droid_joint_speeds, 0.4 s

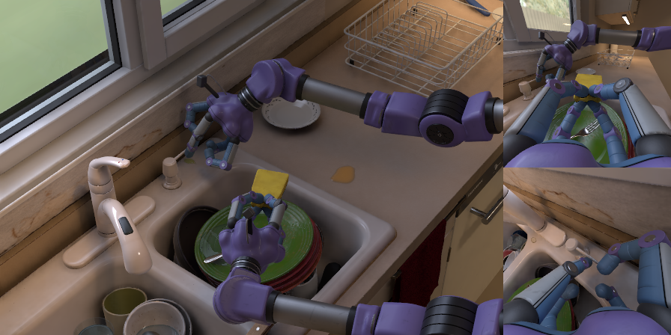R joints 60 16 34 -157 66 -86, 943 -373 85, 70 31 -65, -40 -59 -71, 14, tips 0 1 178, 34 0 132, 0 34 132, -34 0 132. L joints 53 -12 30 113 -96 68, 734 -164 140, -1 -100 0, -71 0 70, 11, tips 0 17 173, 13 3 172, -1 -13 172, -13 -1 172. Camera 502 1104 1362, 15 -74 -66, -98 -17 -3

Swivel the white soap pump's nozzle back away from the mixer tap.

[0.03, 0.01, 0.05, 0.05, 0.01, -0.01, 0.93, 0.000, 0.000, 0.000, 0.000, 0.000, 0.000, 0.000, 0.000, 0.000, 0.000, 0.000, 0.000, 0.00, 0.00, 0.00, 0.00, 0.00, 0.00, 1.00, 0.000, 0.000, 0.000, 0.000, 0.000, 0.000, 0.000, 0.000, 0.000, 0.000, 0.000, 0.000]
